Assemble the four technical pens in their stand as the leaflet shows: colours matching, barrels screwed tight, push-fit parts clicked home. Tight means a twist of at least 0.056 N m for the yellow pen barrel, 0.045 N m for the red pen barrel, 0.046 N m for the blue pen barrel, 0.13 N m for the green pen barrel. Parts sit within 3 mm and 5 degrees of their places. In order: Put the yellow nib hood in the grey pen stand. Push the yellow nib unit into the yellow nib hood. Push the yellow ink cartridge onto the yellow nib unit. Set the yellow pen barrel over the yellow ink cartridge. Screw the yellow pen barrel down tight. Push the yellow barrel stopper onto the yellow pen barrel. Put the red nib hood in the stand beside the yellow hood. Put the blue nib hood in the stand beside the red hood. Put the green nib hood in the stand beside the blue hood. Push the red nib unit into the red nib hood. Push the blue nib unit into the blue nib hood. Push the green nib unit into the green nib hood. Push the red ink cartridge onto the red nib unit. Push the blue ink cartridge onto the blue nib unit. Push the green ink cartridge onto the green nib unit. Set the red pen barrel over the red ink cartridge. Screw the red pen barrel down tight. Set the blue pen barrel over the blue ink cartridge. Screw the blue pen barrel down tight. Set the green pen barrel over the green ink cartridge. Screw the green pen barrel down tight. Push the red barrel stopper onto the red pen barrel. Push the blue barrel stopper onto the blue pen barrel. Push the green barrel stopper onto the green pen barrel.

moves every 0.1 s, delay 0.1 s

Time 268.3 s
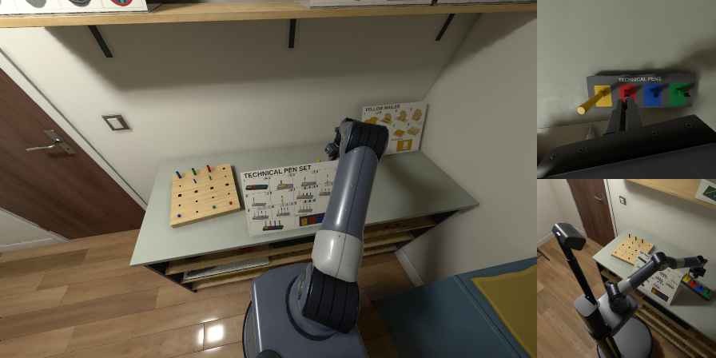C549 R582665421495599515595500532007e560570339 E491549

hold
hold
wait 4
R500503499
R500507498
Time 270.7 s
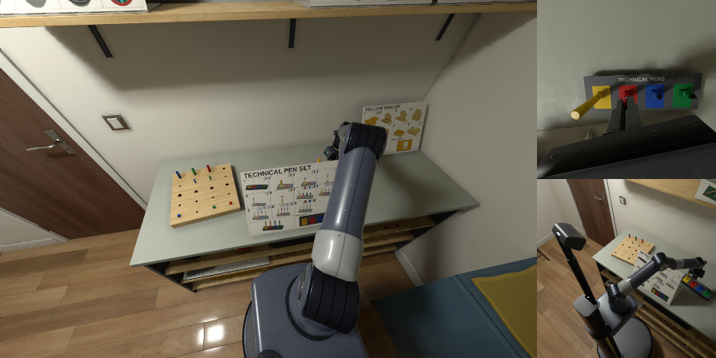C549 R581668420495599515595500532007e560571340 E491549

hold
hold
R500501499
R500503499
R500503499
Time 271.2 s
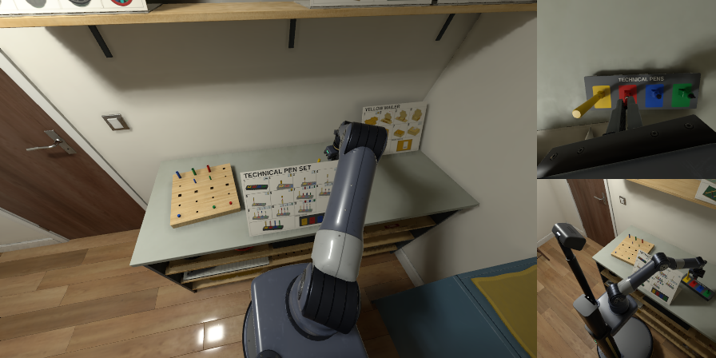C549 R582668420495599515595500532007e560571340 E491549

R499502499500500500523
hold
hold
hold
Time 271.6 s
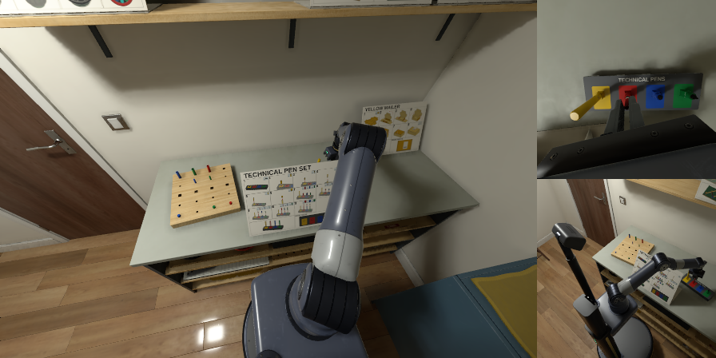C549 R581669420495599514595500532016e560572341 E491549

hold
hold
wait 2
R500487499
R499476500
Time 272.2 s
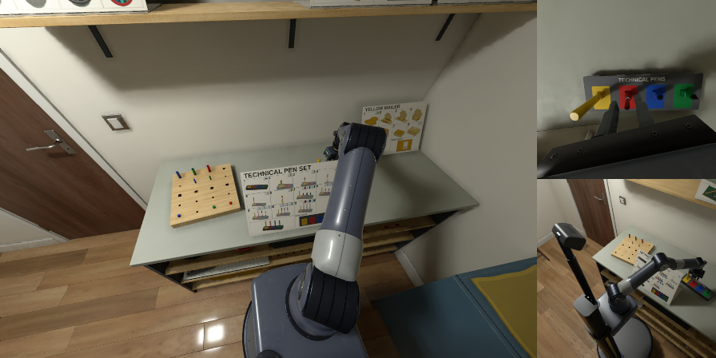C549 R581670420495599514595500532030e560572341 E491549

R495472508501500500500
R489475519
R481485530501499501500
R474494538
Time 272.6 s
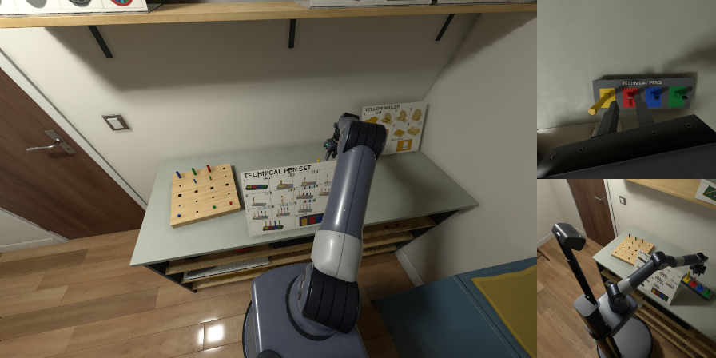C549 R579659425495599515595500532030e558570340 E491549

R464500535
R456502525502499500500
R450502514503499501500
R448502504503499501500
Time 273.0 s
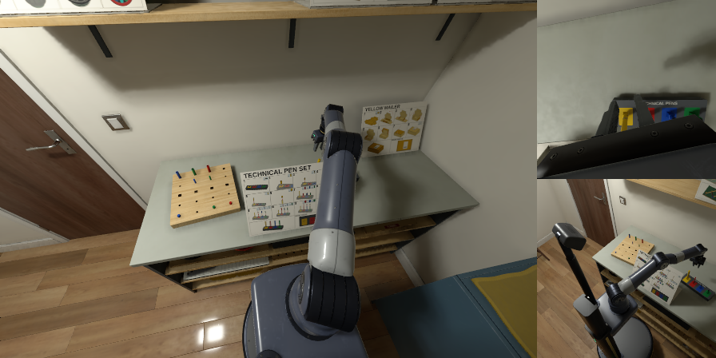C549 R564658439494598516594500533030e551582348 E491549

R446502498
R446502494502499501500
R446502490502499501500
R447502488502499501500
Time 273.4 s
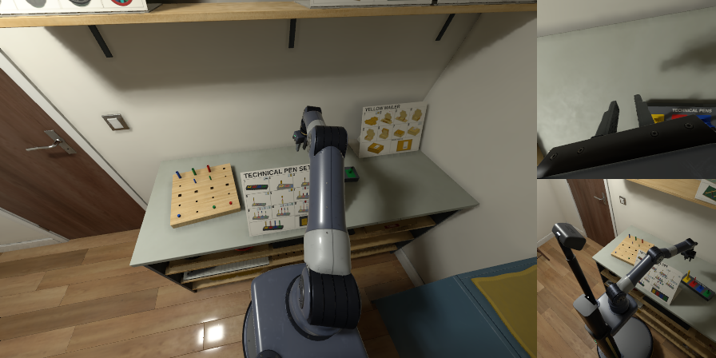C549 R540660439493598519594500534030e540576347 E491549

R447502487502499501500
R449502486502499501500
R449502485502499501500
R448502485
